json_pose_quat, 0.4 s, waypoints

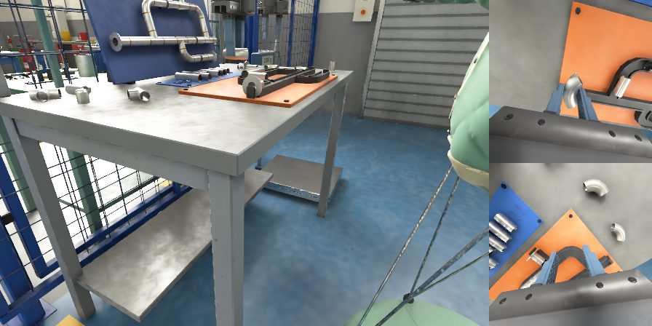R 799 -396 942, 0 0 -100, -33 -94 0, 45. L 618 42 912, -1 0 -100, 15 -99 -1, 26. Camera 182 568 943, 55 -72 -43, -79 -61 1
{"right": {"position": [0.799, -0.396, 0.942], "rotation": [0.001, 0.986, -0.166, 0.000], "gripper": 0.045}, "left": {"position": [0.618, 0.042, 0.912], "rotation": [0.002, -0.997, -0.076, 0.005], "gripper": 0.026}}

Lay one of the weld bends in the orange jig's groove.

{"right": {"rotation": [0.000, 0.986, -0.168, -0.003]}, "left": {"position": [0.676, -0.049, 0.906], "rotation": [-0.001, -0.981, 0.193, 0.002], "gripper": 0.000}}
